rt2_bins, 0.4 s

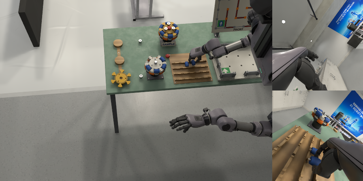R 249 -392 844, 0 0 -100, 99 -17 0, 11, tips 14 27 124, 22 63 125, 5 43 69, -11 40 61, -27 38 55. L 484 216 1096, 72 25 -65, -69 13 -71, 96, tips 15 12 123, 26 -105 124, 5 -106 125, -16 -106 122, -40 -102 103. Base. Camera 781 836 2556, -5 -51 -86, -100 8 1

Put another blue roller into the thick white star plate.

0 153 126 166 128 139 87 255 128 128 128 128 128 128 128 128 125 128 128 127 128 129 126 128 128 128 128 128 128 0 128 128 128 128 128 128 128 128 128 128 128 128 128 128 128 128 128 128
